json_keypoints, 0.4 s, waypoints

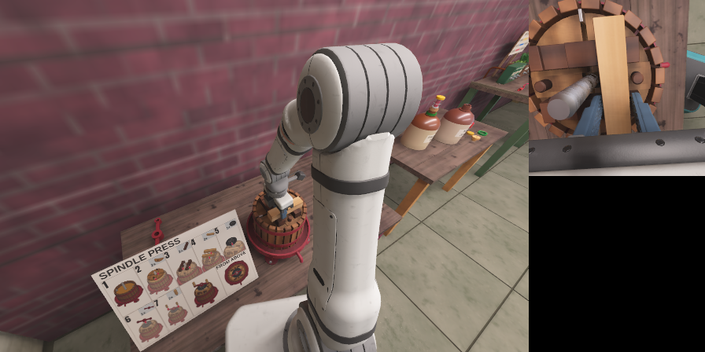R 440 14 231, 5 -13 -99, -93 -37 0, 38. Base. Camera 5 138 833, 72 -11 -69, -15 -99 0
{"arm": {"points": [433.7, 29.3, 349.4, 466.8, 24.4, 230.6, 413.3, 2.8, 230.6]}, "base": [0.0, 0.0, 0.000]}

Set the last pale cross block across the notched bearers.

{"arm": {"points": [433.7, 28.7, 359.5, 466.9, 23.8, 240.7, 413.3, 2.2, 240.6]}}
